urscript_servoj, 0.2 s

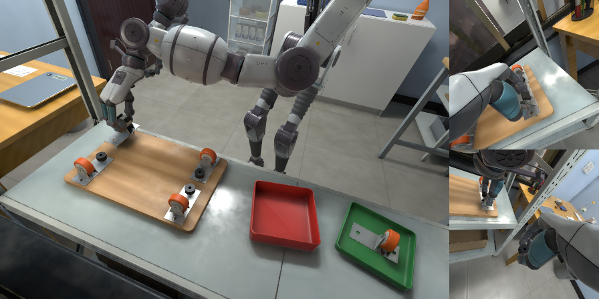R joints 113 72 -123 132 26 -68 101, 553 -326 845, 0 1 -100, 94 -34 0, 19, tips 22 38 153, 33 79 154, 9 76 154. L joints 71 0 -64 76 6 -92 78, 771 -186 794, 1 0 -100, -95 -32 0, 23, tips 22 -36 153, 34 -80 154, 8 -80 154. Torso joints 476. Base. Camera 1033 414 1253, -58 -43 -69, -65 76 7
servoj([1.9762, 1.2481, -2.1481, 2.2992, 0.4563, -1.1816, 1.7714]) # right
rq_move(214) # right
set_thumb([0.022, 0.038, 0.153]) # right
set_index([0.033, 0.079, 0.154]) # right
set_middle([0.009, 0.076, 0.154]) # right
servoj([1.2448, -0.0078, -1.1161, 1.3261, 0.0970, -1.6014, 1.3529]) # left
rq_move(205) # left
set_thumb([0.022, -0.036, 0.153]) # left
set_index([0.034, -0.080, 0.154]) # left
set_middle([0.008, -0.080, 0.154]) # left
set_torso([0.476])
set_base([0.000, 0.000, 0.0000])

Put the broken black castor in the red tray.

servoj([1.9792, 1.2492, -2.1466, 2.3023, 0.4578, -1.1846, 1.7702]) # right
rq_move(249) # right
set_thumb([0.023, 0.056, 0.148]) # right
set_index([0.032, 0.070, 0.152]) # right
set_middle([0.009, 0.067, 0.151]) # right
servoj([1.2657, 0.0210, -1.1162, 1.3850, 0.1292, -1.6297, 1.3342]) # left
rq_move(237) # left
set_thumb([0.027, -0.076, 0.135]) # left
set_index([0.031, -0.058, 0.146]) # left
set_middle([0.007, -0.058, 0.144]) # left
set_torso([0.475])
